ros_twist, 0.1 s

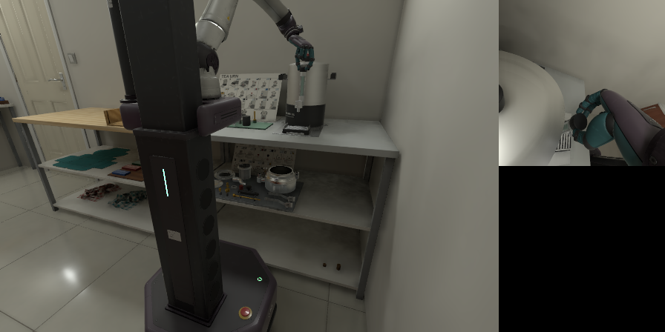R 560 -228 1068, 1 0 -100, -40 -92 -1, 27, tips 14 26 124, 24 68 125, 6 68 125, -10 41 58, -21 41 53. Base. Camera -598 -419 1044, 86 35 -37, 37 -93 -2

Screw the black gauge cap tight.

twist: {linear: {x: 0.004, y: -0.004, z: 0.000}, angular: {x: -0.02, y: 0.01, z: -0.89}}
gripper: {position: 0.012}
thumb: {thumb_x: -0.019, thumb_y: -0.051, thumb_z: 0.020}
index: {index_x: 0.009, index_y: 0.030, index_z: 0.010}
middle: {middle_x: 0.000, middle_y: 0.021, middle_z: 0.011}
ring: {ring_x: 0.000, ring_y: -0.006, ring_z: 0.012}
little: {little_x: 0.000, little_y: 0.000, little_z: 0.000}
cmd_vel: {linear: {x: 0.000, y: 0.000}, angular: {z: 0.00}}
